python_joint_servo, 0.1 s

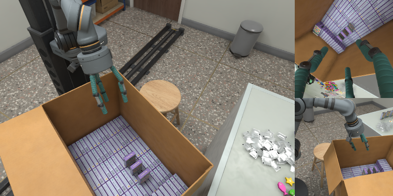R joints 49 -22 10 93 -13 61 -115, 568 -309 906, 41 -15 -90, -85 31 -43, 84. Torso joints 535. Base. Camera 880 -631 1469, -30 56 -77, 86 51 5
arm.servo_j([0.860, -0.388, 0.175, 1.615, -0.223, 1.060, -2.005])
arm.gripper.move(0.084)
torso.move(0.535)
base.move(0.000, 0.000, 0.000)

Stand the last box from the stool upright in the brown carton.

finish()
